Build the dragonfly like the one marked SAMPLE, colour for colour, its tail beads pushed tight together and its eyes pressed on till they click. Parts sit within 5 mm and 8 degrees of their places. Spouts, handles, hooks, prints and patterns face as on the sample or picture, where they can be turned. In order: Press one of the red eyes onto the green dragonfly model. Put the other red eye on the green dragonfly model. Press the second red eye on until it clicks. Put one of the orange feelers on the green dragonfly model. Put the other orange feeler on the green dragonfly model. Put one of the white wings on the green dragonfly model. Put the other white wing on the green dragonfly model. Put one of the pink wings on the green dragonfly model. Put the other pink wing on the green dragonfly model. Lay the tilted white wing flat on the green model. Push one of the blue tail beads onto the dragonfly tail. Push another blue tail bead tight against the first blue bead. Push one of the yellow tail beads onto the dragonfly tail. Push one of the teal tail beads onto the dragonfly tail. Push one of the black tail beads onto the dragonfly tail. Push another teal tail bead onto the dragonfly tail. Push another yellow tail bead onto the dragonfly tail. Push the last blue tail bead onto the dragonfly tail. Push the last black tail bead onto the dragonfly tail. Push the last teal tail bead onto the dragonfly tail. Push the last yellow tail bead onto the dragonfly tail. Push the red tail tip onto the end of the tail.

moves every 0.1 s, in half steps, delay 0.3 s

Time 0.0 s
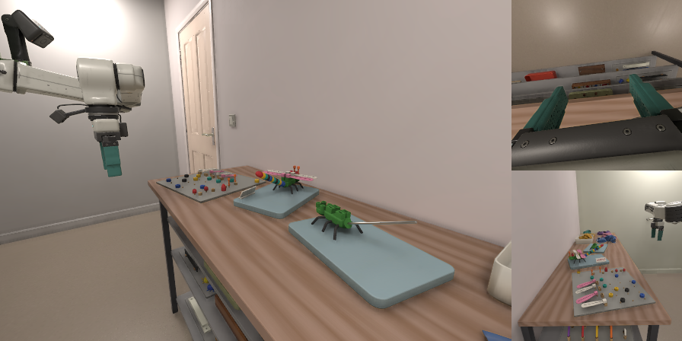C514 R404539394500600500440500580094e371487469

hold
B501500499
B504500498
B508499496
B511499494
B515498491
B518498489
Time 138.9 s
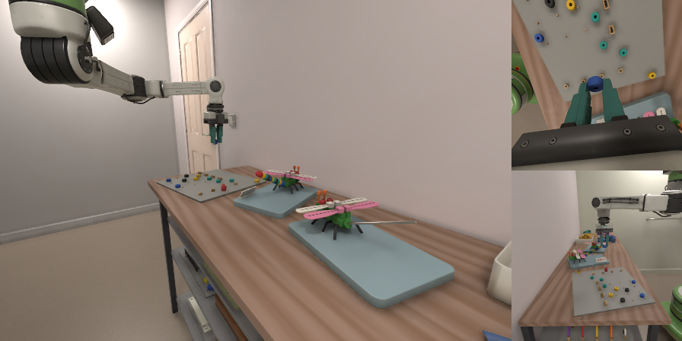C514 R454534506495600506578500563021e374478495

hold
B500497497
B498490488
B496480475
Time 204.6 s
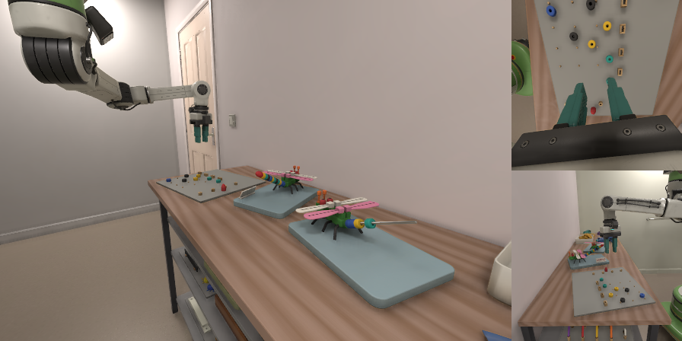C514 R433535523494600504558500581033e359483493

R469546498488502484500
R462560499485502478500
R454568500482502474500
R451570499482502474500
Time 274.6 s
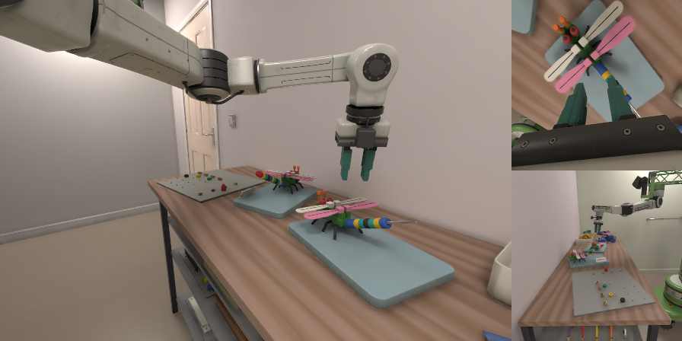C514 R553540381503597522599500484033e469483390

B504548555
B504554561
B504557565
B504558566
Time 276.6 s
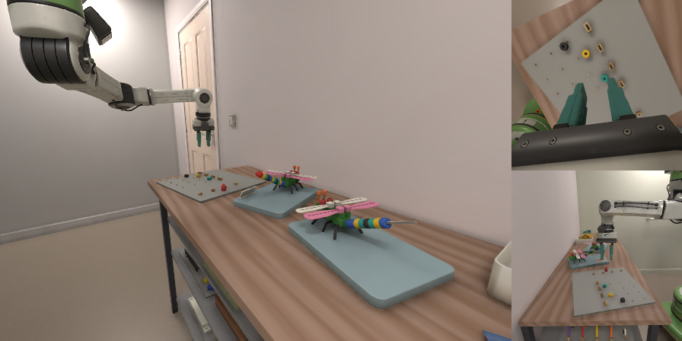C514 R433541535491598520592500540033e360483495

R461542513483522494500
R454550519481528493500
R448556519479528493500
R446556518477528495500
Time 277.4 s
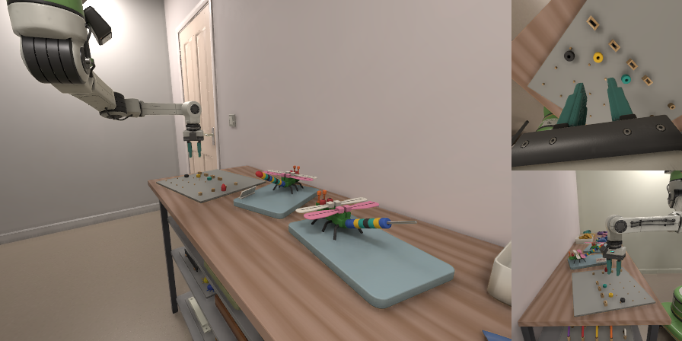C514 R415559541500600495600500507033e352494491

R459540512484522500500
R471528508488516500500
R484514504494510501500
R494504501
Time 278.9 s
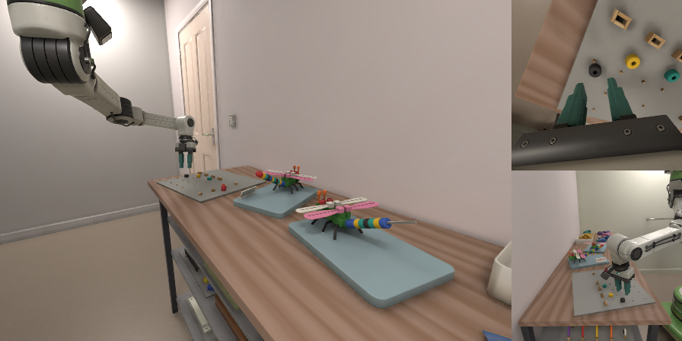C514 R404571545497598480599500486033e359498491

R500538500
R500534498
R500524500
R500514500
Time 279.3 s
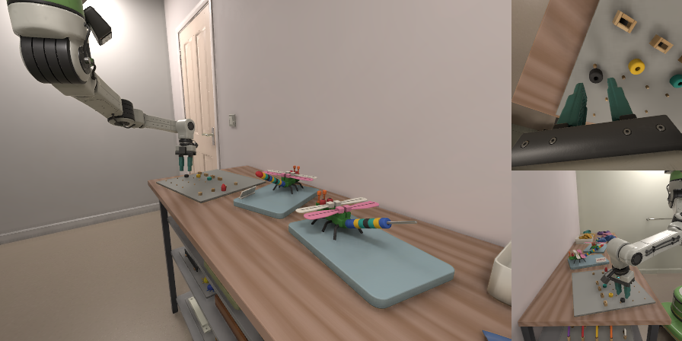C514 R404577546497598480599500486033e361501490

R500508500
hold
hold
R500498500500500500492
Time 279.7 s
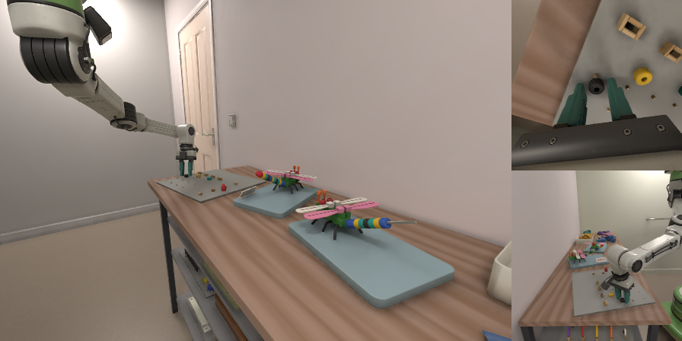C514 R404582546497598480599500486033e363503490

hold
hold
R500500498500500500492
R500500498500500500492
R500500500500500500492
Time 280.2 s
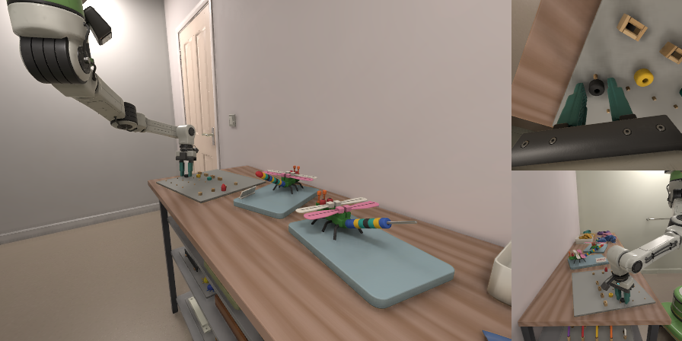C514 R404582546497598480599500486026e363503490

hold
R500500500500500500492
hold
hold
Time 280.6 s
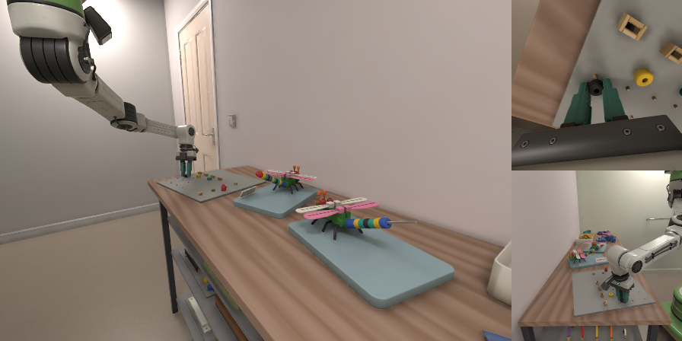C514 R404582546497598479599500486021e363503490

R502480498e491484505
R506462497
R515450494504494499500
R527450488510490499500
R535452487516484500500
R539456489522478499500
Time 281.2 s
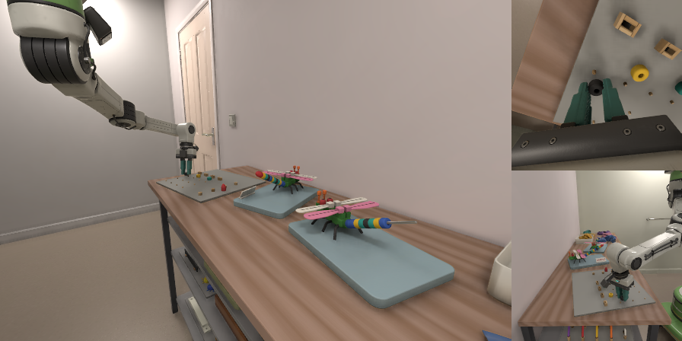C514 R405577545497598480599500486021e360500491

R542452486524474501500
R546448483524474501500
R550446481524476501500
R550444481525476503500
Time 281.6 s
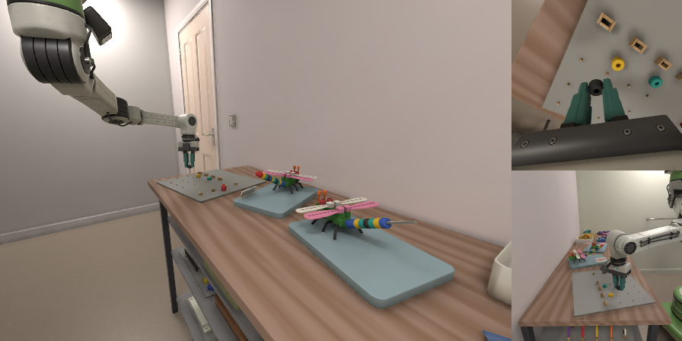C514 R413567542500600494600500500021e352497490

R550442481525474505500e518462516
R550444481525474507500
R548444481523474509500
R546446481523476507500
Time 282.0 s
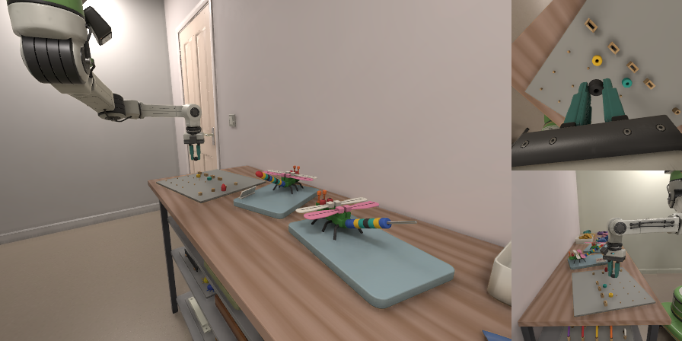C514 R423555538498599512598500519021e353491492

R536454485519480507500
R525468488513486506500
R513482494506492503500
hold
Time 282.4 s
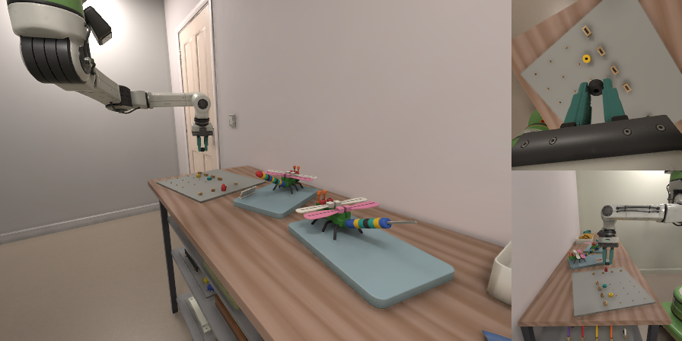C514 R434542534488595530593500538021e361484495

hold
R500500500
hold
B499495494
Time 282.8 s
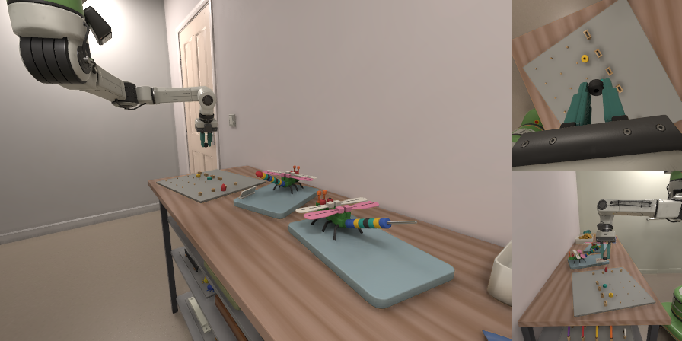C514 R436540533485594532591500541021e364482496

B498485482
B496475470
B495466459
B493459449
B491452441
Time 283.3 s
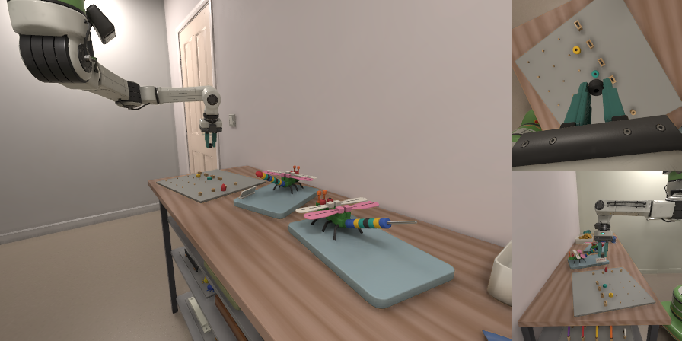C514 R450540523487594532593500536021e376482489

B490447435
B489444430
B489442428
B489443430
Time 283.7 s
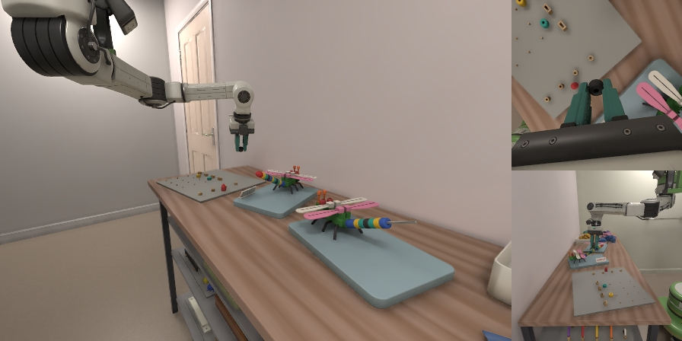C514 R493540481493594534598500519021e415482460

B490446433
B491450438
B492456446
B494464455
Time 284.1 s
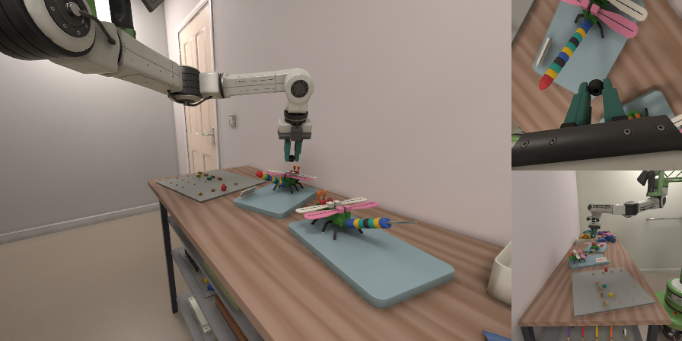C514 R539540413501594535600500495021e454482418

B496473466
B498482478
B499492490
hold
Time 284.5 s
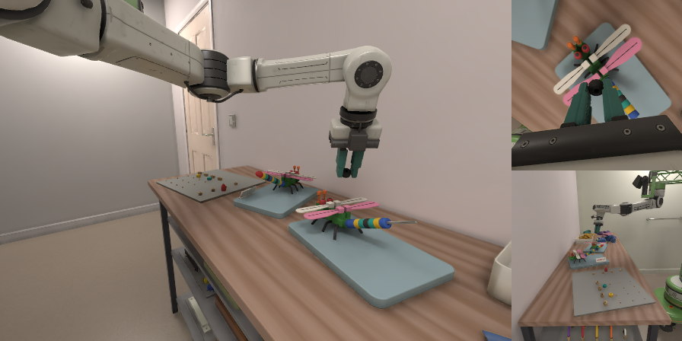C514 R556540374506594535598500482021e474482385

hold
hold
hold
hold
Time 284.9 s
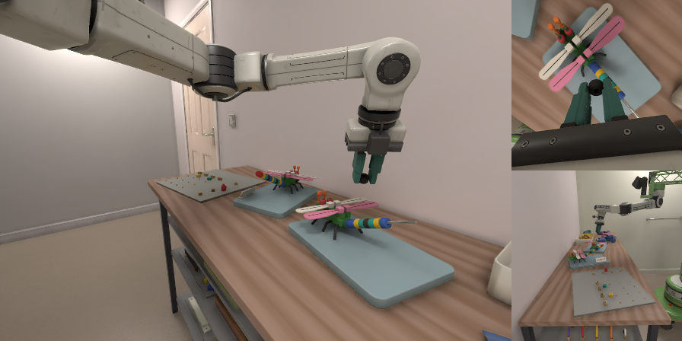C514 R557540371506594534598500481021e476482381

R508500487506494499500
R516502471514486498500
R524504458520480497500
R528504454524478499500
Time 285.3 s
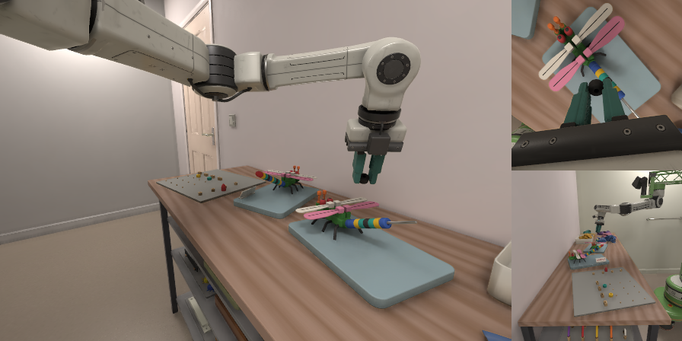C514 R557540370506593536599500483021e478482381

R530504451524476499500e577486447
R527504450524476501500e579474441
R525504450524476501500e585466428
R525506450525476503500e582466420
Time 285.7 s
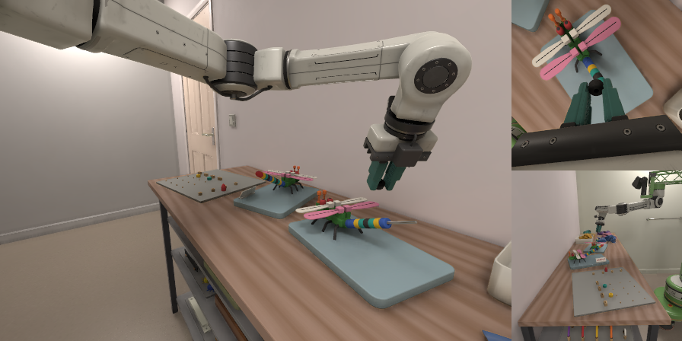C514 R564542360499585553600500502021e491481372

R526508454525476505500e575480413
R524510456523476505500e568494408
R519514459523476505500e559500405
R515518466523476505500e553512402
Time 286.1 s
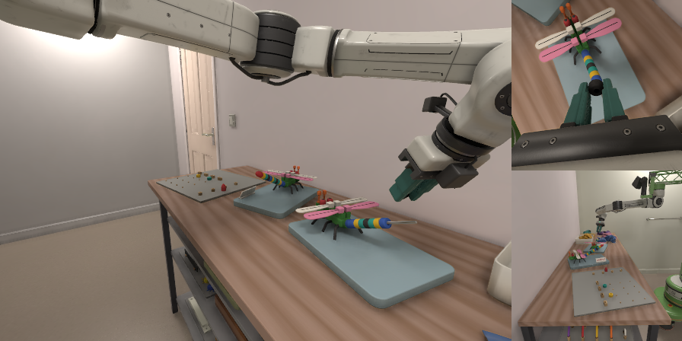C514 R569543350488575565598501517021e509475355

R509522477519480505500e537520418
R504522487515486504500e524522438
R499512496508492503500
hold
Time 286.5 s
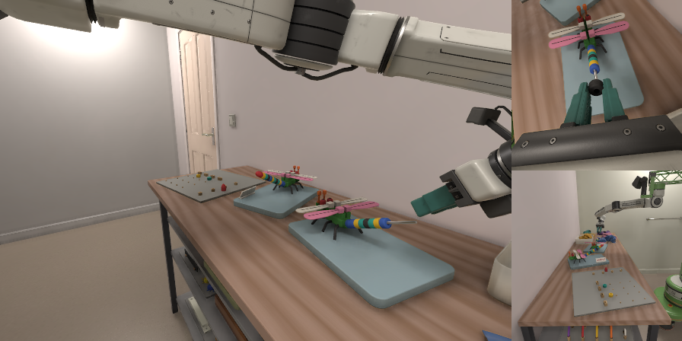C514 R572547343473563573594500534021e520477334

hold
R500500500
hold
R500502500
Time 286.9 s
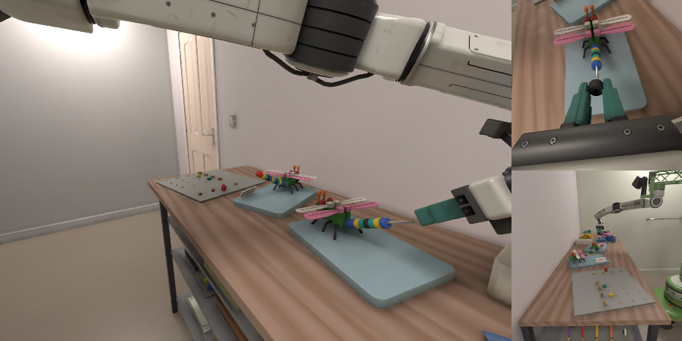C514 R572549342470560574593500538021e521479330

R500510500
R500520500
R500520502
R499514504
R497508506
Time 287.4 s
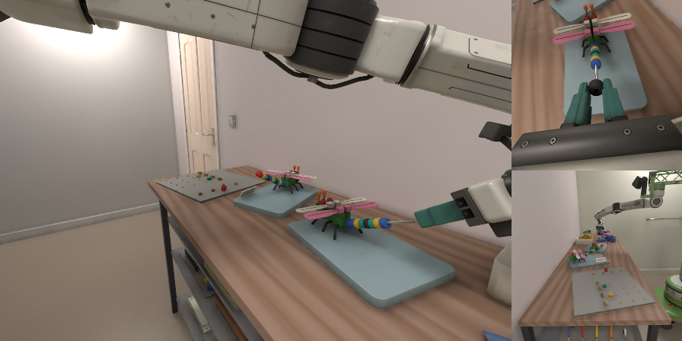C514 R572551343470560574593500538021e521481329

R497506508
R497504508
R495504511
R492506515
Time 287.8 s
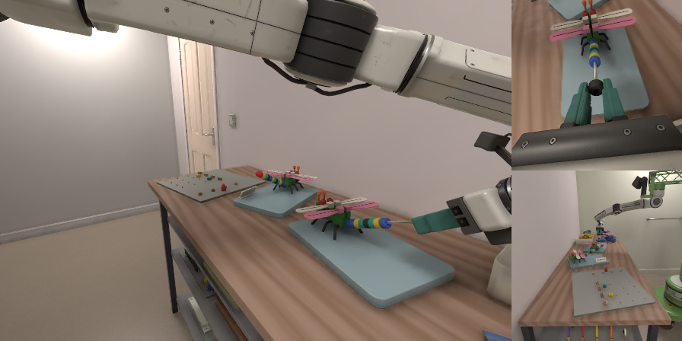C514 R572554344470560574593500538021e521482329

R489510522498500500500
R491512523
R493510519
R494506513
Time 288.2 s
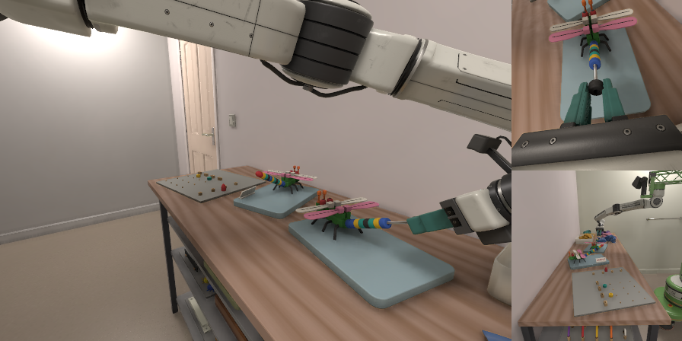C514 R570555347470561574593500537021e520483332

hold
hold
hold
hold
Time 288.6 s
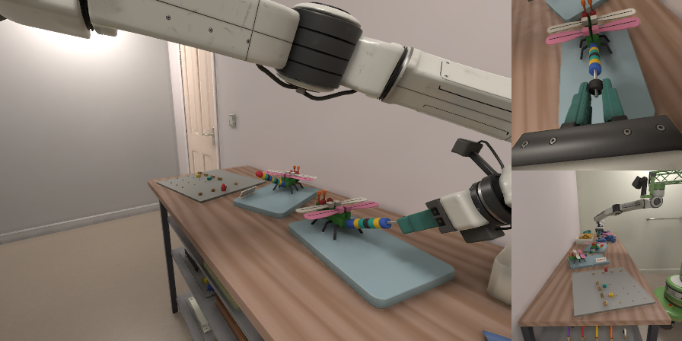C514 R569556350470561574593500537020e519483335

hold
R502500498
R501500496
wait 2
R500500498500500500513
hold
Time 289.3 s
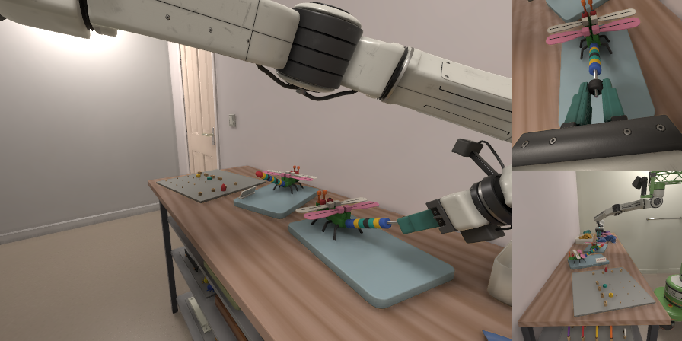C514 R569556349470560574593500538020e519483334

hold
hold
hold
hold
hold
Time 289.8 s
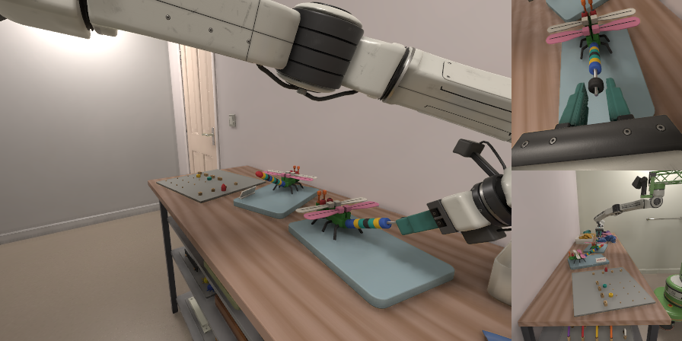C514 R569556349470560574593500537033e519483334

hold
hold
R500480500
R498460502500502498500
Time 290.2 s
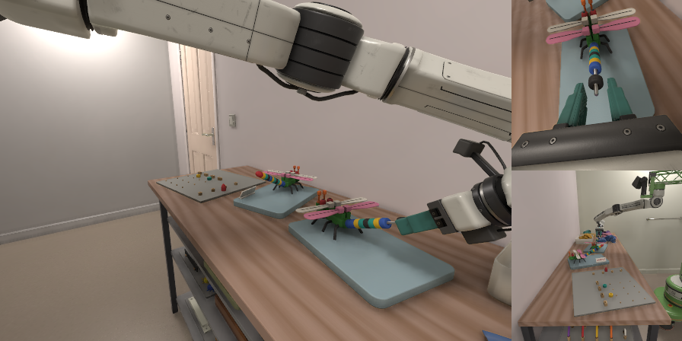C514 R569556349470560574593500538033e519483334

R493450511494504497500
R490454518487506496500
R493466519479510493500e469456565
R494482515472514490500e465464566
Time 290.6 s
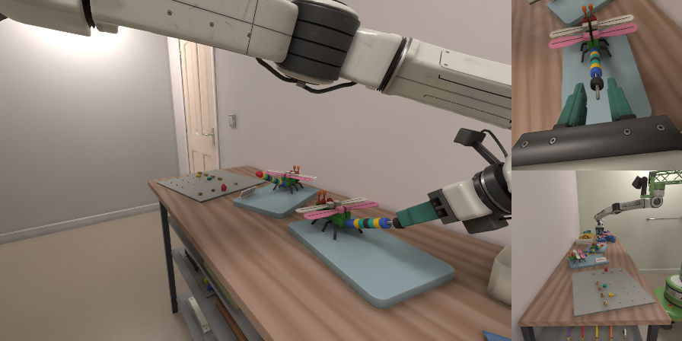C514 R569550350472562573593500536033e518478339

R494488513468514490500
R492490513466514491500
R492488515467516493500
R490488518469516492500
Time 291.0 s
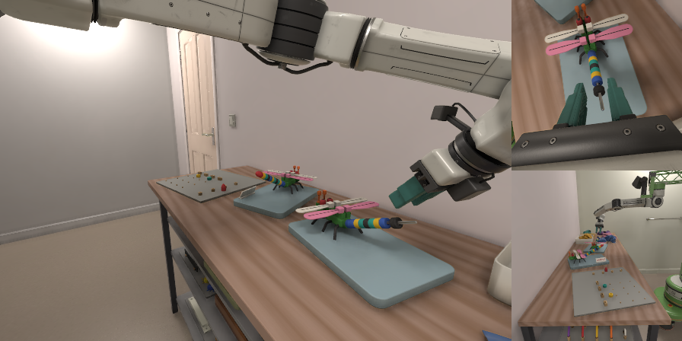C514 R568545353482576562596500527033e510471353

R490488518467516495500
R490488518467514495500
R492492513477510495500
R495494509486508498500
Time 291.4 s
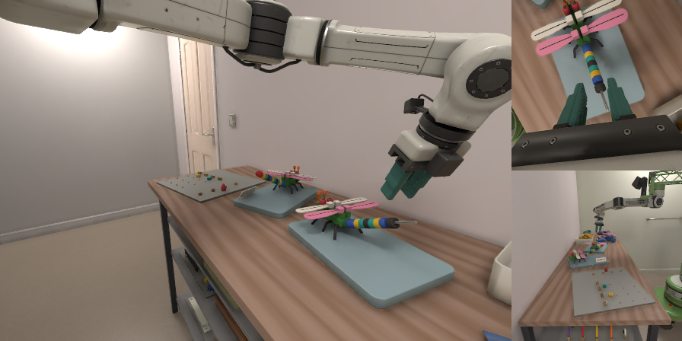C514 R565542357494591540599500514033e498469367

R497496505490506499500
R497496505490504499500
R496498503494502499500
hold
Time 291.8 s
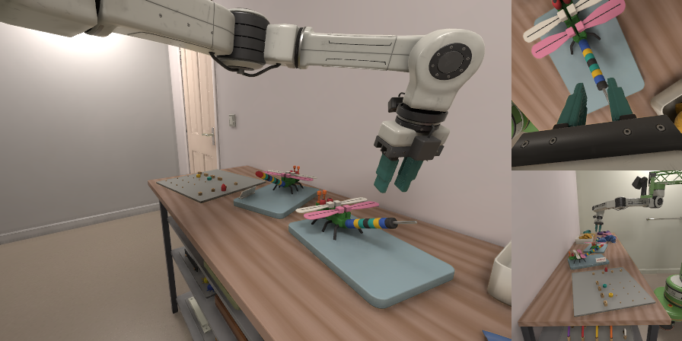C514 R564541359497595530600500509033e491470373

hold
hold
hold
B501505506
B502515519
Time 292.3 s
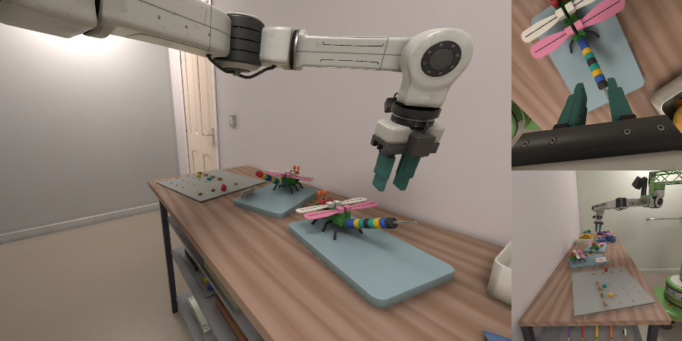C514 R564541360498596528600500508033e490470374

B503526532
B503535543
B504542554
B504549562
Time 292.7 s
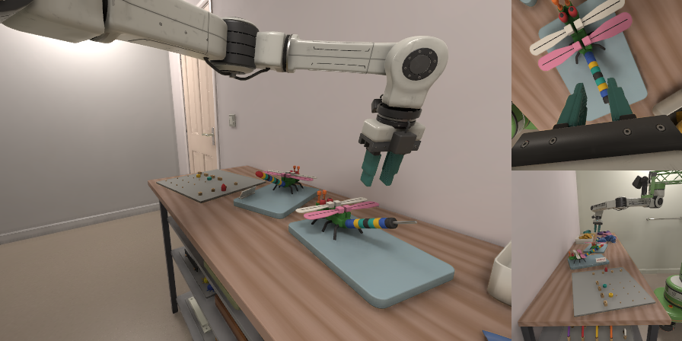C514 R556541383496596528599500515033e483470387

B504554568
R498498500 B504557572
B505557573
B505556571
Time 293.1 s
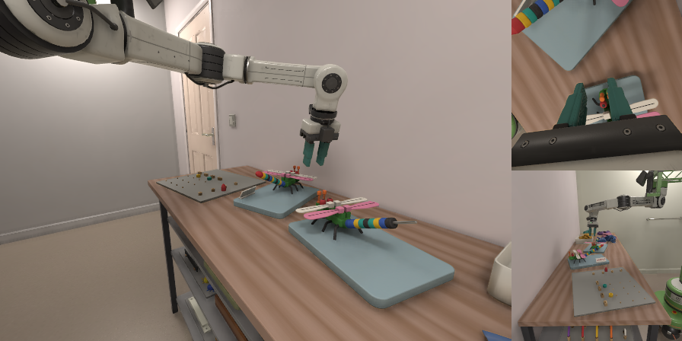C514 R531541434491596527595500532033e456470430

B504553568
B503547561
B503540551
B504532541
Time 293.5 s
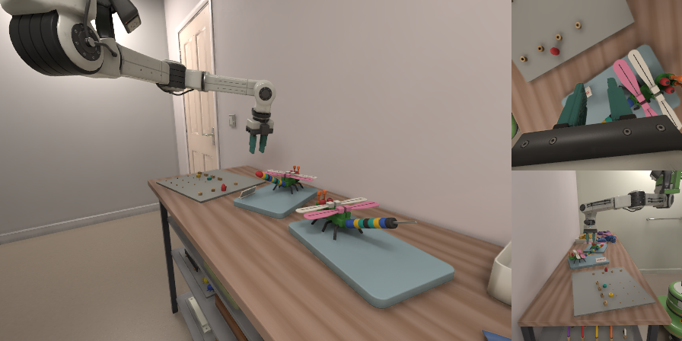C514 R486541494485596524586500552033e414470473

B503523529
B501512515
hold
hold
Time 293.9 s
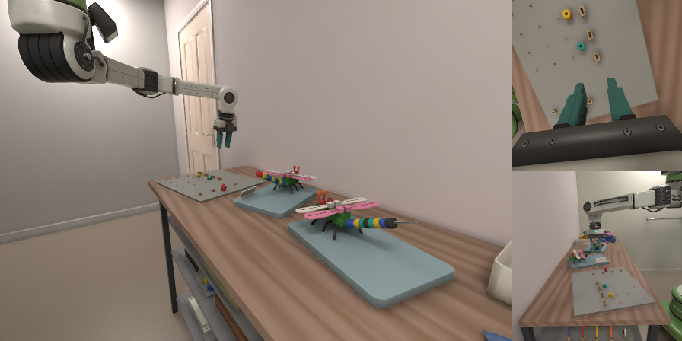C514 R452541524483596522578500563033e385470493

hold
hold
R492514503493504495500
R483530506484510488500
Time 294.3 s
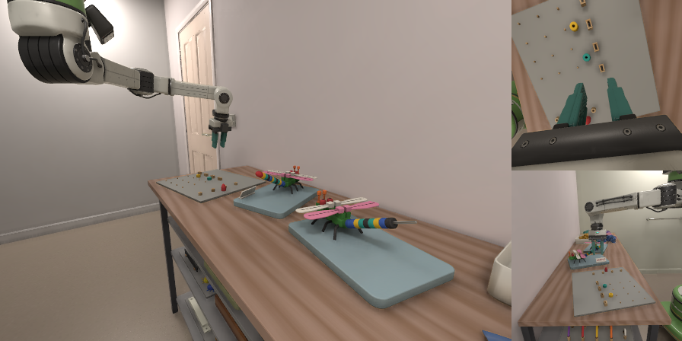C514 R452541525482596522578500563033e383470494

R475544512479512483500
R473548512475514481500
R471550512473514482500
R471550512473514482500
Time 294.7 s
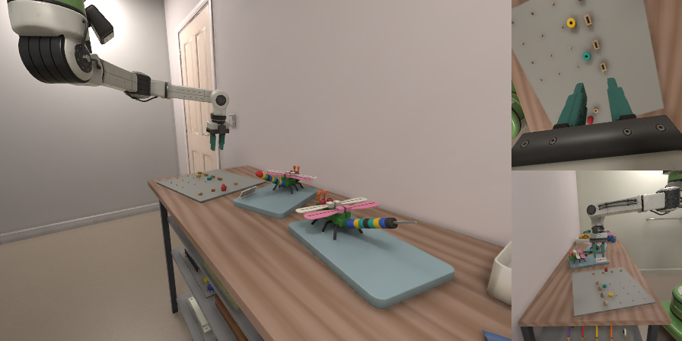C514 R449546526491599513581500558033e377476494

R473550510473516484500
R475550508474516485500
R477550505474514485500
R480550505474514485500
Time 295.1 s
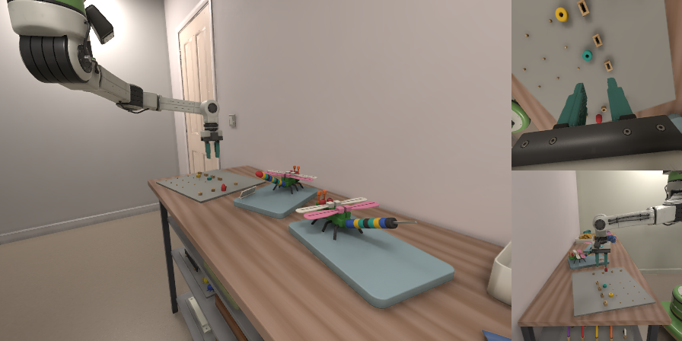C514 R443557528504600493587500549033e370488492

R486544502476512487500
R492534501481510491500
R494518501
hold
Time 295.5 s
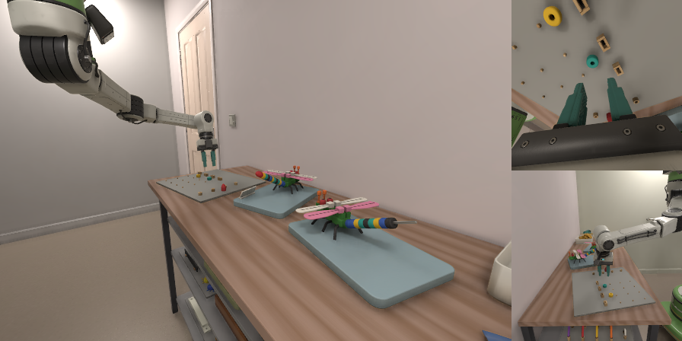C514 R439569530513595471592500539033e373497490

hold
R500500500500500500500
hold
hold
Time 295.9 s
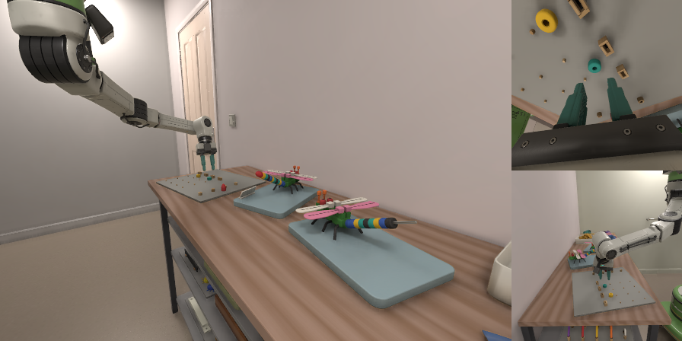C514 R438570530513594469593500538033e375499489

hold
hold
R500498502
R498498502
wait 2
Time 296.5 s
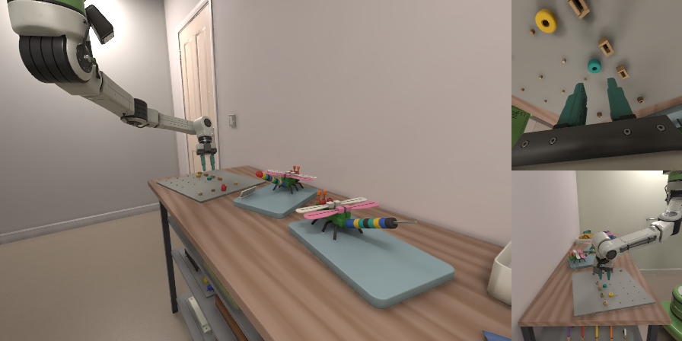C514 R438570530513594468593500538033e375499489

hold
R500514500500502502500e508498501
R500530498e514506498
R502538498e516514496
R502538498
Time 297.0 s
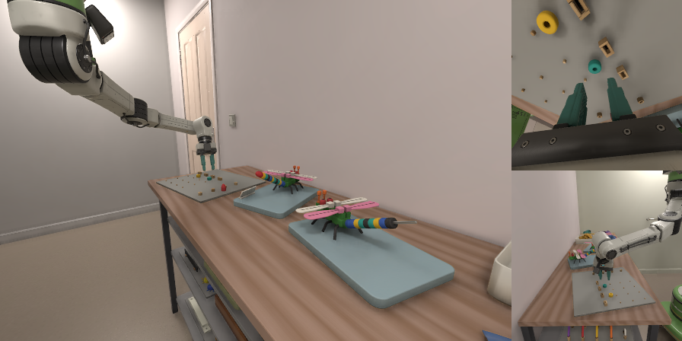C514 R438571530513594468593500538033e376499489

R500534500
R500526500
R500514500
R500506498
